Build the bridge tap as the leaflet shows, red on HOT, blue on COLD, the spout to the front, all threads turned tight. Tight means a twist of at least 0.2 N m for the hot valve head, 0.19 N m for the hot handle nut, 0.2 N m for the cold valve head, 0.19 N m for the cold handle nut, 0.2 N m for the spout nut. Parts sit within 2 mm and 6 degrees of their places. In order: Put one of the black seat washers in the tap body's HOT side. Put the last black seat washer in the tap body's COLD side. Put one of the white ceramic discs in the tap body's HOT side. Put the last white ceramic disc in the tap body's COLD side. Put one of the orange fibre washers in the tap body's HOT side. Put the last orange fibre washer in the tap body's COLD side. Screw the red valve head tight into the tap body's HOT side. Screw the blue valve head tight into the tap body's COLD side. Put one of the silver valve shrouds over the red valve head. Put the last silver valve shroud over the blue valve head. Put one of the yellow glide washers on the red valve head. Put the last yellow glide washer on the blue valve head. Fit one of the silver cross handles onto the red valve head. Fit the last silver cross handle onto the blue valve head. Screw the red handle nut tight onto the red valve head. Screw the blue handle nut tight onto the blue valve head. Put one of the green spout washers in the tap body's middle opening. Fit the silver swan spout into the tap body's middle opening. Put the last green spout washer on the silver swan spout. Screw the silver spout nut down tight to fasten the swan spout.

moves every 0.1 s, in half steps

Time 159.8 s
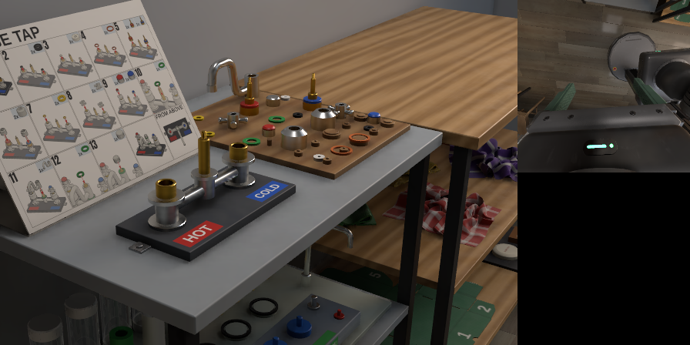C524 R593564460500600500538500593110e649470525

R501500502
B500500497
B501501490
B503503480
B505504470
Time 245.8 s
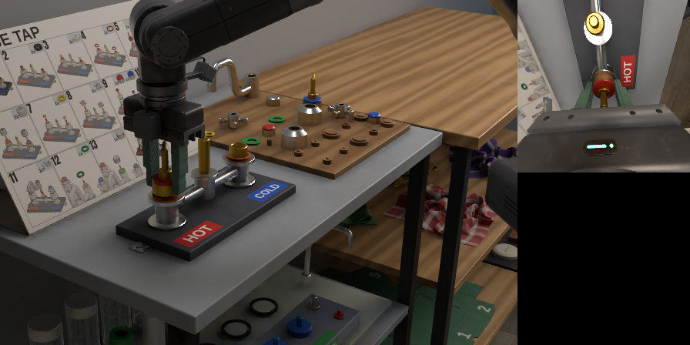C524 R465619508500600500576500435038e547515512

R502500499500612500510
R502498499500570500507
R500498500500524500500
hold
hold
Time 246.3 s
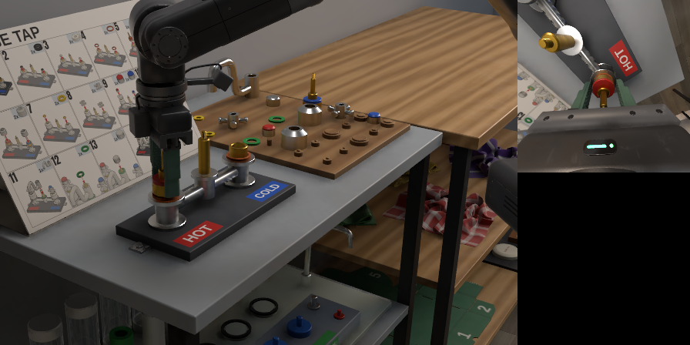C524 R465619508500600500542500409045e547515512

hold
R503498501
hold
hold
R503500501500450500500
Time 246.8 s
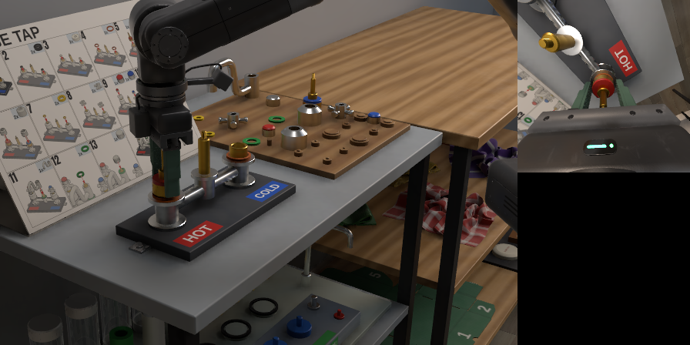C524 R465619508500600500547500412045e547515512

R503500501500400500500
R501498502500382500500
R501498502500382500500
R503498501498382501500
R502498499498380501500
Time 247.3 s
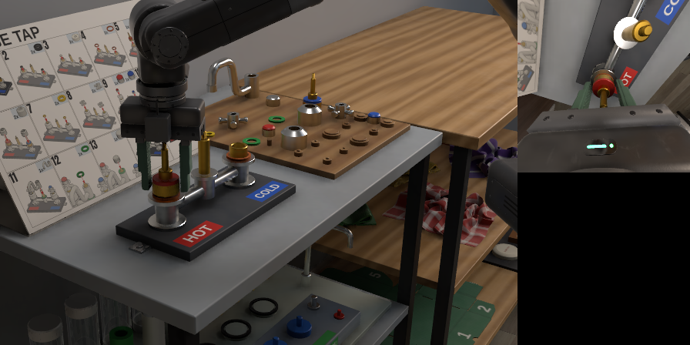C524 R465619508500600500600500502045e547515512

R503498501500380500500
R503500501500380500500
R503500501500382500500
R501498502500382500500
R501498502500380500500
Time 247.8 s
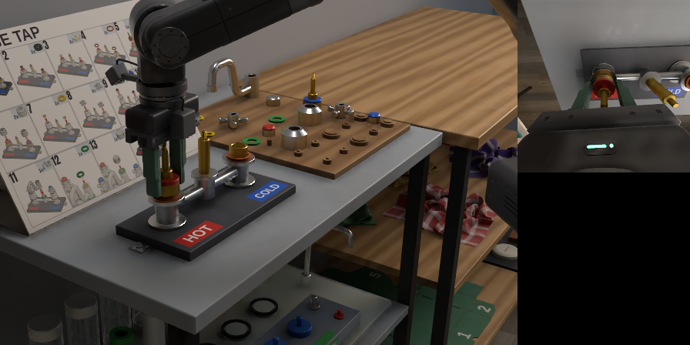C524 R465619508500600500552500586045e547515512

R503498501500380500500
R503498501500382500500
R502498499500382500500
R501500502500380500500
R501500502500380500500
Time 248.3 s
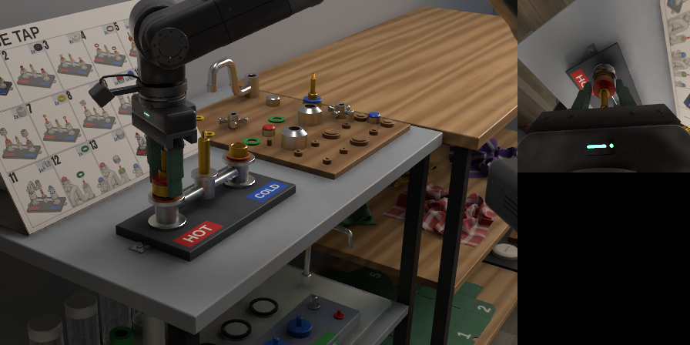C524 R465619508500600500436500577045e547515512

R501498502500380500500
R503498501500380500500
R503498501500382500500
R503498501500382500500
R502498499498380501500
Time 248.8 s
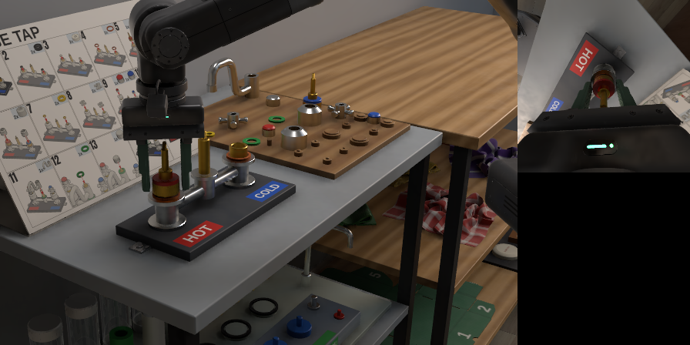C524 R465619508500600500403500475045e547515512

R502498499498388501460
R501498502500430500460
R501500502500476500460
R503500501
R501498502501500502462
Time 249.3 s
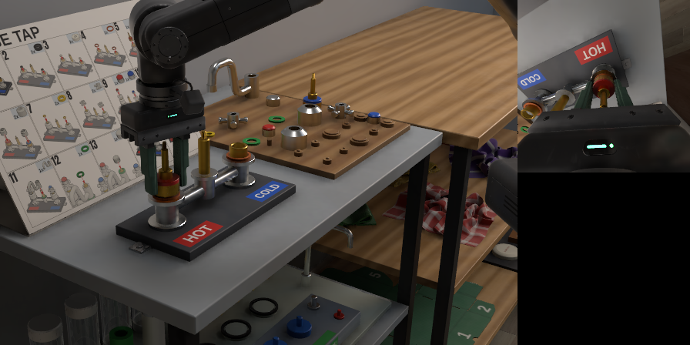C524 R465619508500600500422500438039e547515512

hold
R501498502500508500500
R500498500500550500500
R500498500500596500500
R503498501500616500500
